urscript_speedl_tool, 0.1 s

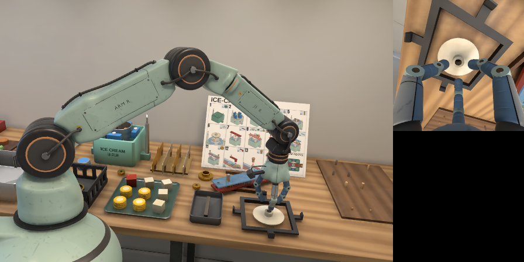R 271 616 910, 0 100 0, 14 0 99, 40, tips 0 -28 147, 25 14 146, -24 14 146. Base. Camera 679, 2 39 92, 100 -5 0

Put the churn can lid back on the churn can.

speedl(in_tool([0.000, 0.009, 0.087, 0.00, 0.00, 0.00]), a=5)
rq_move(183)
set_thumb([0.000, 0.000, 0.000])
set_index([0.000, 0.000, 0.000])
set_middle([0.000, 0.000, 0.000])
set_base([0.000, 0.000, 0.00])
